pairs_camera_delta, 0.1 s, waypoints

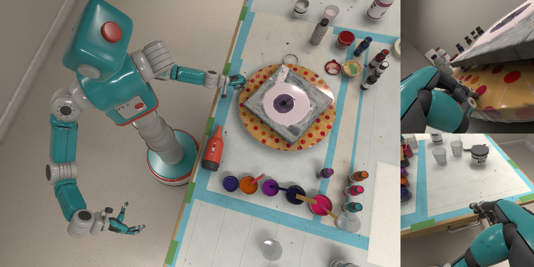R -208 261 846, 51 -37 78, 56 83 2, 63, tips 10 -13 78, 13 75 80, 2 76 79, -8 76 77, -18 74 63. L 191 -193 1132, 60 39 70, -78 47 40, 0, tips 14 -29 53, 11 -32 82, 4 -29 49, -7 -26 44, -15 -25 39. Camera 1073, -8 -31 -95

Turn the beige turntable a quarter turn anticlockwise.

R: position x=+0 y=+0 z=+0 rotation rx=+0.0 ry=+0.1 rz=+0.5 thumb thumb_x=+0 thumb_y=+0 thumb_z=+0 index index_x=+0 index_y=+1 index_z=-1 middle middle_x=+0 middle_y=+0 middle_z=-1 ring ring_x=+0 ring_y=+0 ring_z=+0 little little_x=+0 little_y=+0 little_z=+0 | L: position x=-15 y=+54 z=-13 rotation rx=+0.8 ry=+3.1 rz=+9.9 thumb thumb_x=+0 thumb_y=-1 thumb_z=+0 index index_x=+0 index_y=+2 index_z=-1 middle middle_x=+0 middle_y=+1 middle_z=+1 ring ring_x=+0 ring_y=+0 ring_z=+0 little little_x=+0 little_y=+0 little_z=+0
